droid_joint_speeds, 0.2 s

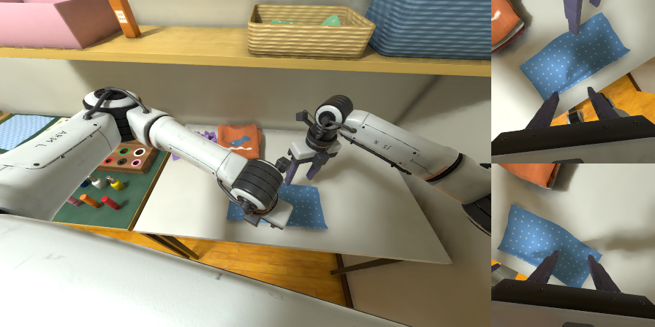R joints 71 23 -77 87 -106 93 31, 484 -85 888, -2 4 -100, 49 -87 -4, 72. L joints 80 19 -98 125 -116 87 92, 323 17 889, 19 -5 -98, -28 -96 0, 72. Torso joints 398. Base. Head 14 52. Camera 143 18 1360, 60 15 -79, 24 -97 0

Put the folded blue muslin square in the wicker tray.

[0.02, -0.39, -0.03, -0.39, -0.02, 0.10, 0.53, 0.43, -0.11, -0.28, 0.11, -0.36, 0.07, 0.13, 0.47, 0.43, 0.001, 0.000, 0.000, 0.00, 0.00, 0.00]
